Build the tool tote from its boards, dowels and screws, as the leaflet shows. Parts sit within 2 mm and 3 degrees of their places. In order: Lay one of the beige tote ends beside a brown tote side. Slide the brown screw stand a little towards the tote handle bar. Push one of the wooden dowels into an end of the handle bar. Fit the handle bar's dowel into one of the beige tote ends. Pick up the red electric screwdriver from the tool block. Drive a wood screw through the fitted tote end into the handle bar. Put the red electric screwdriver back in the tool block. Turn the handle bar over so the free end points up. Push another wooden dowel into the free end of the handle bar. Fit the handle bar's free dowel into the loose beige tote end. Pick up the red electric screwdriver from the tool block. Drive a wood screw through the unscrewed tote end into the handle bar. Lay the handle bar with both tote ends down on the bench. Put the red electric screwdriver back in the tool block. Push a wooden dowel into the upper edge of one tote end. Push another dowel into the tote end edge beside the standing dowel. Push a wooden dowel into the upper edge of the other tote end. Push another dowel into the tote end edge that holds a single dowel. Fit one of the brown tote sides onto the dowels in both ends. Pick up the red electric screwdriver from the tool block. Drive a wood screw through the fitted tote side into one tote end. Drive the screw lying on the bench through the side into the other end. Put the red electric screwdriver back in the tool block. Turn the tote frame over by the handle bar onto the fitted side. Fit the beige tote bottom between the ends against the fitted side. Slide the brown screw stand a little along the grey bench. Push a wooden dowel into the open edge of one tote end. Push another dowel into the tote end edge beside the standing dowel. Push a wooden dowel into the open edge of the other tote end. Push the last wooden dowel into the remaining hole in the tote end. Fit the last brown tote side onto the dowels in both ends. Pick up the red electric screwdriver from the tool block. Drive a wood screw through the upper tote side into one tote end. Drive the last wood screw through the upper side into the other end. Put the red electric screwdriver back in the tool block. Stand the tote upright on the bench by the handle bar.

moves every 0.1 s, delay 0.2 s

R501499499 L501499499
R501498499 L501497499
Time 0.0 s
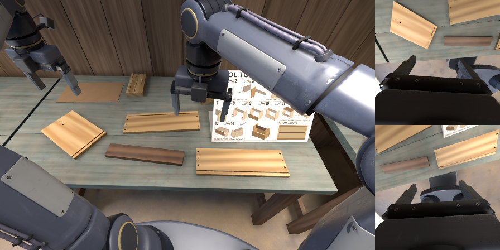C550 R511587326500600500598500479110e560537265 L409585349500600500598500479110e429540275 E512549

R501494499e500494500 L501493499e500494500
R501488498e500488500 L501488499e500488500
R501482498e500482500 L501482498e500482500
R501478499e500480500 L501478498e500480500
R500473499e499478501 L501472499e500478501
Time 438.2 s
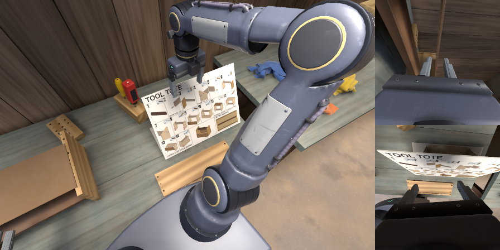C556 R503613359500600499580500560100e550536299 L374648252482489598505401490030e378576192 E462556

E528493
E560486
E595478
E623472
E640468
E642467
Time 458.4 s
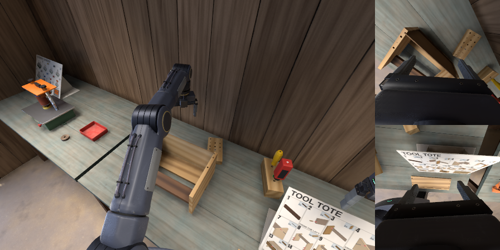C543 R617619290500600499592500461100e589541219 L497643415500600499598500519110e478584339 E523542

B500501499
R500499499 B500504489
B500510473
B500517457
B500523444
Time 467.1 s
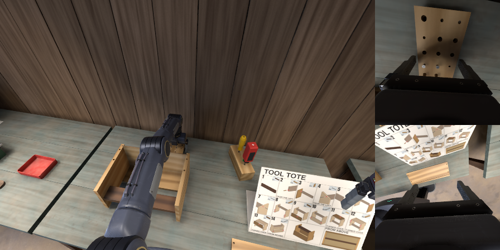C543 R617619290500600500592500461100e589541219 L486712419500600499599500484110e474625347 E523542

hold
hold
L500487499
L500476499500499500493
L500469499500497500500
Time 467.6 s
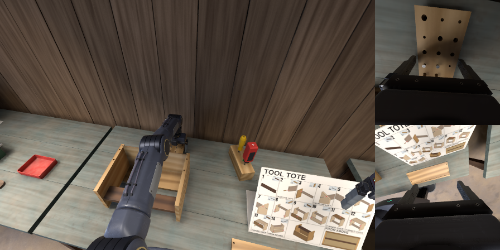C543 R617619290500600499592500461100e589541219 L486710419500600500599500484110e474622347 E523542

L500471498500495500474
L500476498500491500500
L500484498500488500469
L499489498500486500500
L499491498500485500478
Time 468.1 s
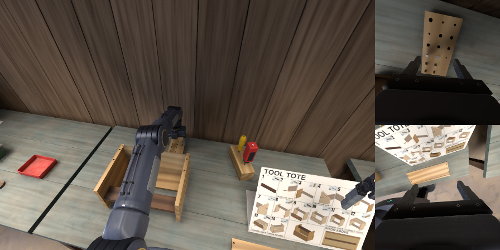C543 R617619290500600500592500461100e589541219 L487697419500600501600500497070e473610347 E523542

L499492497500485500500
L500494496499486500477
L499495496500486500500
L499496495500486500487
L499497494500485499500
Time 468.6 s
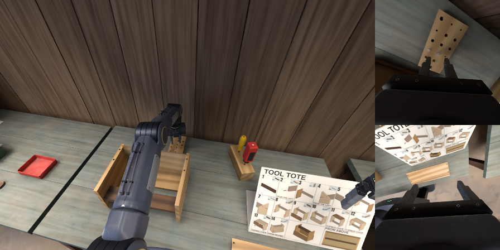C543 R617619290500600500592500461100e589541219 L486694418500600500597500523029e473606346 E523542

L499499493500485499500
L498499491500486500500
L498500489500486500500
L498503488500486500500
L498506488500487500500
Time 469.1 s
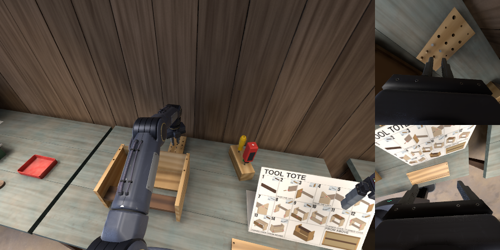C543 R617619290500600500592500461100e589541219 L486694414500600500588500548020e473600345 E523542

L499512491500492500500
L499515496
L499511499
hold
L500499499
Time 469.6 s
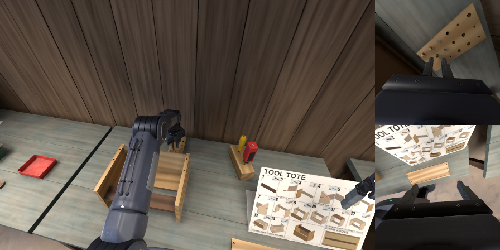C543 R617619290500600500592500461100e589541219 L485700411500600500581500559020e473600345 E523542

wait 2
L500507499
L500514499
L499517499
L499513499
L499508498
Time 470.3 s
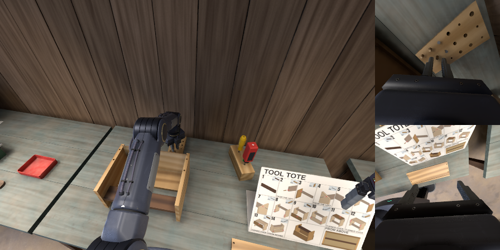C543 R617619290500600500592500461100e589541219 L485703411500600500581500558020e474602346 E523542

hold
hold
L500499499500500500480
hold
hold
hold
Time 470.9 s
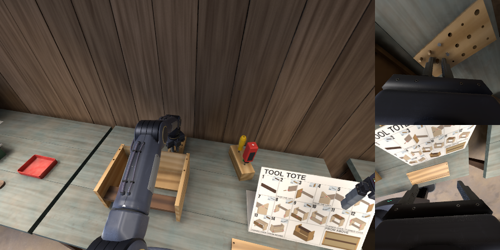C543 R617619290500600500592500461100e589541219 L485707411500600500581500559020e474605346 E523542

hold
hold
hold
hold
L500487499
L500475499
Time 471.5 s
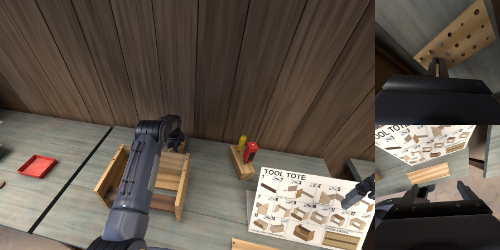C543 R617619290500600500592500461100e589541219 L485707411500600500581500558006e474605346 E523542

L499467499
L498466498
L494465496
L490467493
L484464490
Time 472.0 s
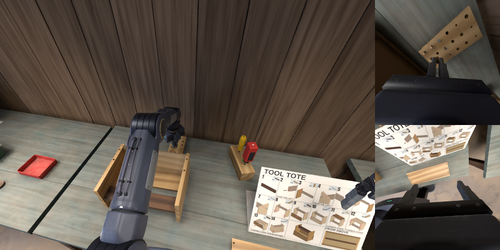C543 R617619290500600500592500461100e589541219 L485693411500600500581499558006e473596344 E523542

L478459487
L470455482
L464454478
L458455475
L456459473
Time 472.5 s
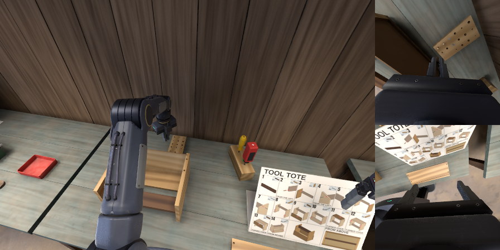C543 R617619290500600499592500461100e589541219 L471669403501600501581499558006e463573334 E523542

L456465473
L457470473
L463478477
L468484480
L464488478500500501500
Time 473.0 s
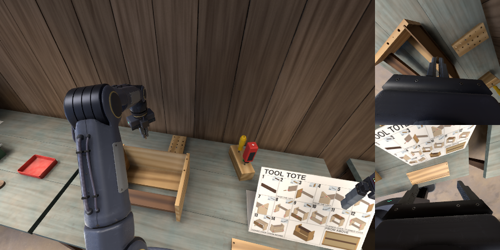C543 R617619290500600500592500461100e589541219 L449652390501600500581499558006e451558320 E523542

L455490474
L450497470
L448506468
L458517474
L469523481
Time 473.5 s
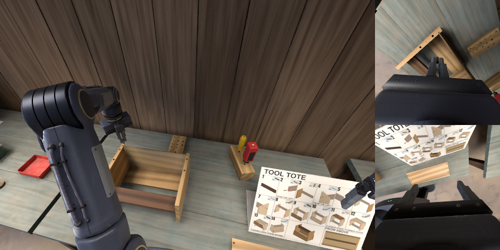C543 R617619290500600500592500461100e589541219 L429649378500600501581500558006e444553311 E523542

L483524489
L494520495
L499512498
hold
hold
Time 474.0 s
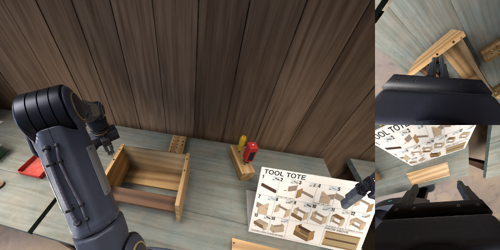C543 R617619290500600499592500461100e589541219 L417661371500600500581500558006e439556311 E523542

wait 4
L501499499
L501499500
hold
hold
hold
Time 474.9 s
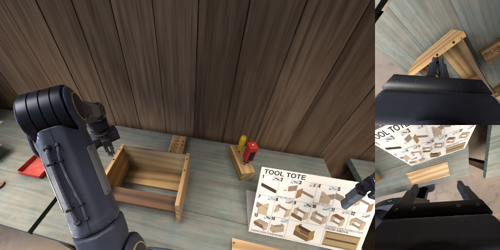C543 R617619290500600500592500461100e589541219 L417660372500600500581500558006e439556312 E523542

L500505498
L500511498
L500513498
L500512498
L500510498
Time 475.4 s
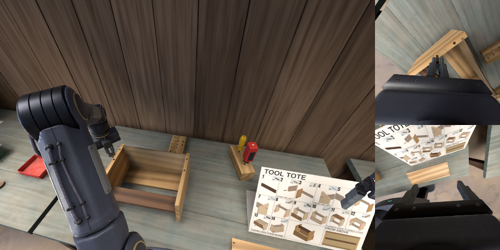C543 R617619290500600500592500461100e589541219 L417664371500600500581500558006e439557313 E523542

L501508499
L501504499
L500502500
hold
hold
L500504500
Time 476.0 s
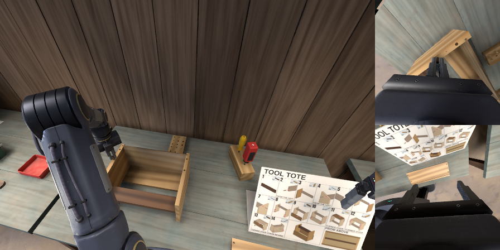C543 R617619290500600500592500461100e589542220 L417667371500600500581500559006e438558315 E523542

L500506500500500500510
L500505500500500500507
hold
L500504500
hold
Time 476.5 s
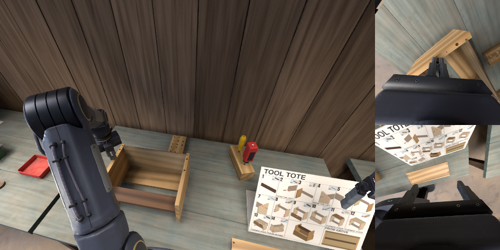C542 R617619290500600500592500461100e589542220 L417668371500600500581500559007e438559316 E523542

hold
L500497498
L500490498
L500483499
L500482500
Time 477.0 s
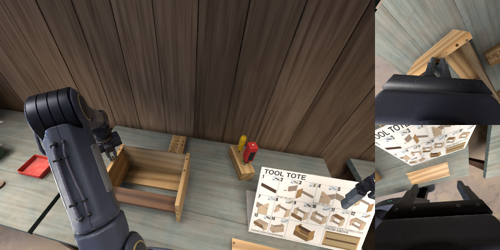C543 R617619290500600500592500461100e589541219 L417668371500600500581500559013e438558315 E523542

L500486499
L496494496
L493503493
L494511495
L498515498
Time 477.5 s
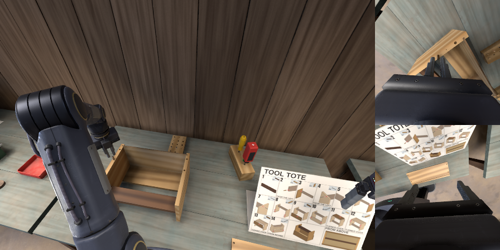C543 R617619290500600500592500461100e589541219 L416663370500600500581500559013e439556312 E523542

L500513499
L500514499
L500517499
L500517499
L500518499
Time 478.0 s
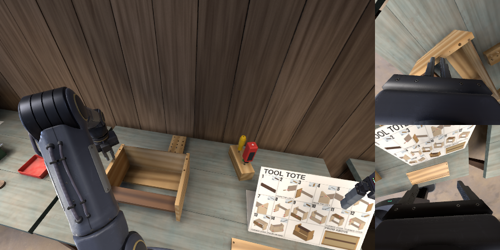C542 R617619290499600500592500461100e589542220 L415667371500600501581500559013e437558315 E523542

L500520499
L500522499
L500523499498500500500
L500522499
hold
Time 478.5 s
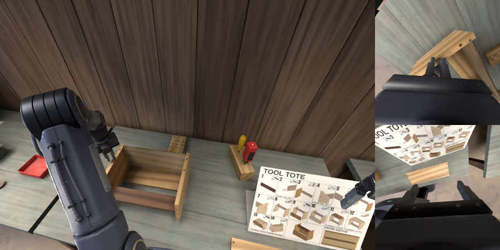C542 R617619290499600500592500461100e589542221 L415669371500600502581499559013e436559316 E523542

hold
L500510499
L500499499
L501485499
L504473501
L516474505
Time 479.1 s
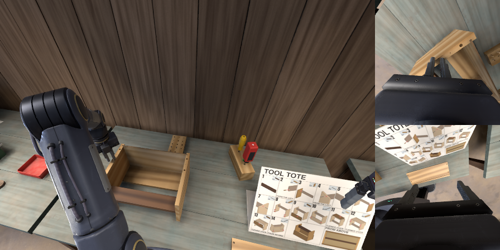C543 R617619290500600499592500461100e589541219 L416668370501600500581500559013e437559315 E523542

L530483511
L543492519
L551497523500500500503
L557499525
L555500524500500500504
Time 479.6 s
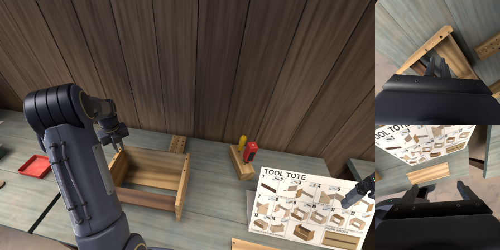C543 R617619290500600499592500461100e589541219 L433659378500600500581500558013e445556315 E523542

L556503525
L552506525
L546509524
L536512521
L528517519
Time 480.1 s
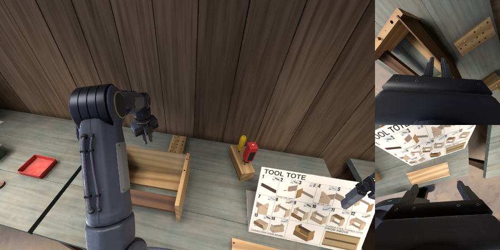C543 R617619290500600500592500461100e589541219 L459661390500600499581501558017e455560322 E523542

L522521518501500500503
L519531521
L519541525
L516548527
L512548525
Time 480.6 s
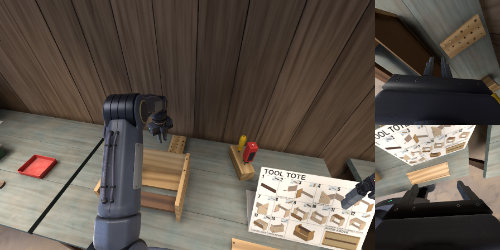C543 R617619290500600500592500461100e589541219 L473676403500600500581501558020e466577336 E523542

L509543519
L506535514
L502525507
L500519502
L500510500
